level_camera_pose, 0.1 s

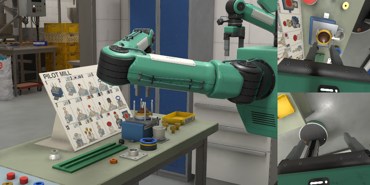R 440 136 1861, 0 100 0, 69 0 72, 110. L 16 264 1506, 0 100 0, 83 0 -56, 36. Camera 440, 0 17 99, 100 0 0
R610534715500600500569500572110 L504566626500600500583500444036

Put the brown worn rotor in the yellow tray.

L504575627500600500583500444036
